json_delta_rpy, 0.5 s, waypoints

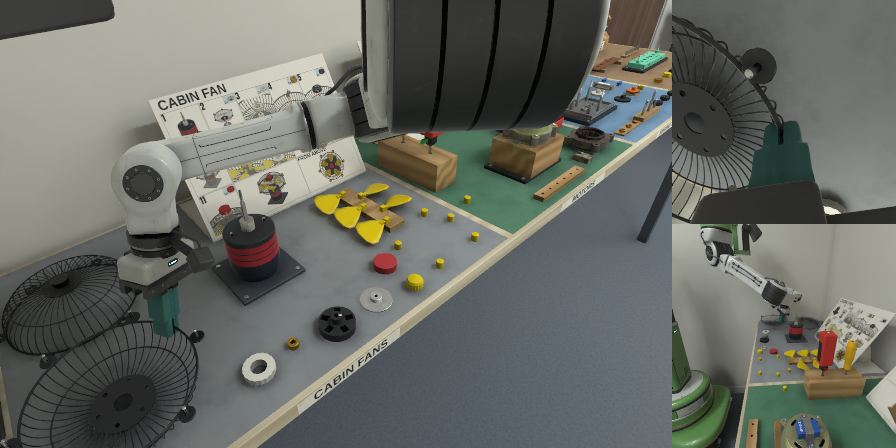R 671 174 64, -14 25 -96, 48 -83 -28, 2. Base. Camera 175 215 531, 65 -48 -59, -63 -78 -7

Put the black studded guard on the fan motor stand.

{"arm": {"position": {"x": -7.3, "y": -144.7, "z": 123.5}, "rotation": {"roll": 0.5, "pitch": 0.8, "yaw": -27.9}, "grip": 0.00}}
